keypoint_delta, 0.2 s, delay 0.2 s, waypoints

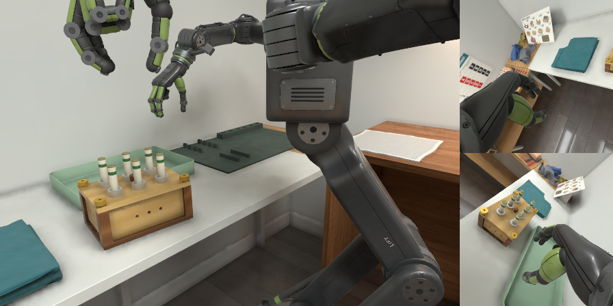R -179 184 987, 0 100 0, -71 0 -71, 70, tips 15 4 124, 24 90 125, 7 90 125, -10 40 66, -22 39 59. L -110 15 378, -1 100 0, 99 1 12, 34, tips 15 -22 125, 24 -71 125, 6 -71 125, -10 -40 66, -21 -39 59. Base. Camera 1192, -1 31 95, 100 3 0

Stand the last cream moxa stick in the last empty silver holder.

R501497541501499492497500510t500500500i500500500m500500500r500500500l500500500 L500500501504500499496500498t501500500i500500500m500500500r500500500l500500500 B500500500
